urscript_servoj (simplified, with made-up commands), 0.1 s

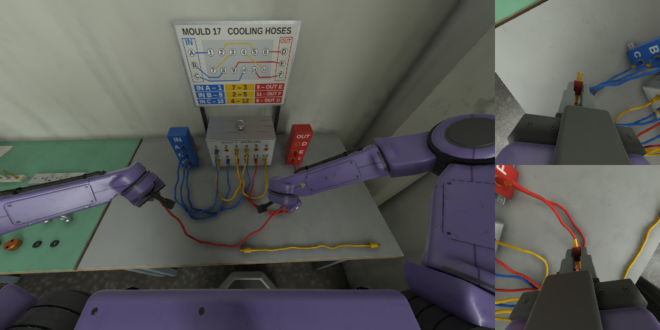R joints 115 29 48 127 50 86 -53, 405 -158 949, 26 -30 -92, -81 -58 -4, 15. L joints 146 76 24 140 35 96 -95, 402 333 1013, 30 29 -91, 78 -63 6, 15. Torso joints 828. Base. Head 0 52. Camera 125 0 1537, 62 0 -79, 0 -100 0
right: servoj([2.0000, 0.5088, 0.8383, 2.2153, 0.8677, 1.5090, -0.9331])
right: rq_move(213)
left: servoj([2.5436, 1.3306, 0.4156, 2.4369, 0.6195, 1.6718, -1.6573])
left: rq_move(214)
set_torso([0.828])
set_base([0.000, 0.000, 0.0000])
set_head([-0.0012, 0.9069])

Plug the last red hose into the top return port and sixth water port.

right: servoj([2.0806, 0.5827, 0.8048, 2.2441, 0.8511, 1.4252, -1.1039])
right: rq_move(254)
left: servoj([2.3472, 1.0535, 0.6538, 2.4054, 0.7926, 1.4723, -1.5337])
left: rq_move(254)
set_head([0.0016, 0.9051])
